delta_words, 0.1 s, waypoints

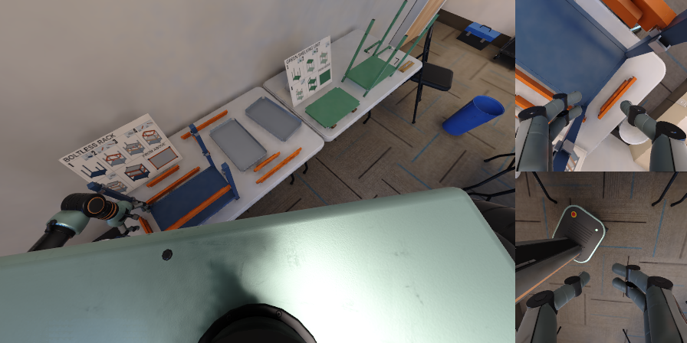R 230 720 49, -6 100 -4, 71 7 71, 31, tips 0 -25 145, 12 23 146, -12 23 146. L -479 722 116, 7 100 0, -25 1 -97, 54, tips 0 36 145, 12 -35 146, -12 -35 147. Base. Camera 930, 0 91 42, 100 0 0

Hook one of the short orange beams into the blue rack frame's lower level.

R right 0 tipaway 0 open 1t500500500i500501500m500501500 L left 75 down 96 near 35 tipaway 1 cw 29 tipleft 3 close 1t500500500i500500500m500500500 B500500500
